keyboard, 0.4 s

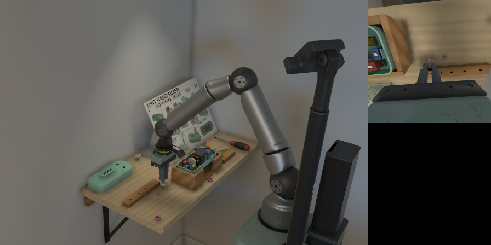R -43 1027 1561, 1 100 -1, -56 0 -83, 9. Base. Camera 1080, 2 44 90, 100 -4 0

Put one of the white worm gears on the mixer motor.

> d18 r63 w19 e1 x9
